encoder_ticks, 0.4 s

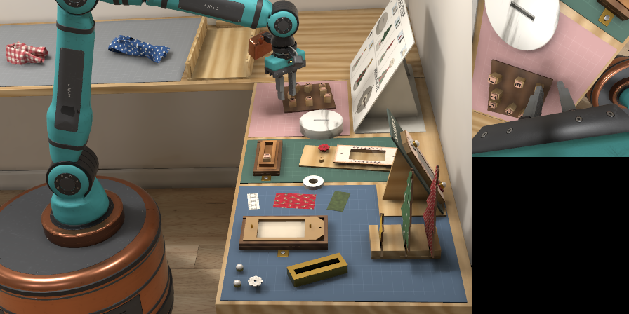R joints -7 8 100 0 72 -127, 725 85 868, 0 -1 -100, -72 -70 1, 29. Camera 983 -1813 1862, -18 83 -53, 98 17 -8
1964,2144,3181,2044,2868,605,29

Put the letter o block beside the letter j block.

1873,2207,3102,2046,2880,519,29
